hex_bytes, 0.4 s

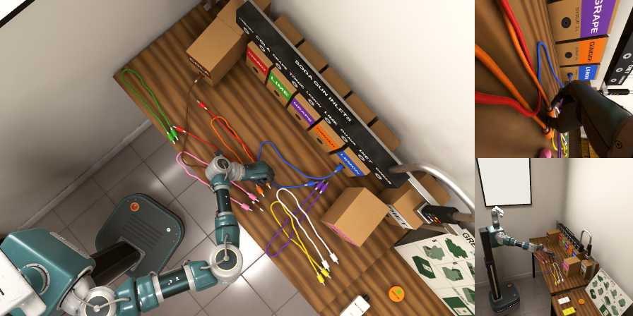R 119 1322 28, 47 72 -52, 83 -16 53, 13, tips 14 28 125, 15 67 125, 7 44 74, -10 40 66, -22 39 60. Base. Camera 1338, 1 100 9, 100 -1 0

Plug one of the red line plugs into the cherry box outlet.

800800800800800800FFF7FC85280180E7C6801800800800800800800800800800800800800
